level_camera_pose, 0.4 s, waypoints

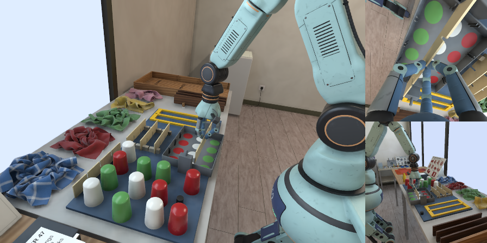R 121 434 709, -1 100 0, -95 0 32, 0, tips 0 -8 146, 5 5 146, -5 4 145. Base. Camera 1331, 4 47 88, 100 -8 0
R530609427499600500405500532000t500500500i500500500m500500500 B500500500

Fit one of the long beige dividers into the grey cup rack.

R530610427500600500405500532040t501531476i470476467m529478471
